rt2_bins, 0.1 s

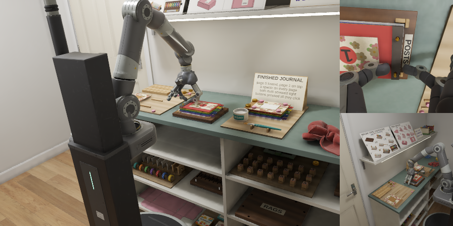R 533 -5 876, 2 0 -100, 1 100 0, 25, tips 0 -25 158, 30 119 162, 0 23 161, -30 119 162. Base. Camera -722 -909 1435, 71 60 -37, 61 -79 -11

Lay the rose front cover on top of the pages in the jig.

0 128 128 130 128 128 128 212 128 128 128 128 128 127 128 128 128 128 128 128 128 128 128
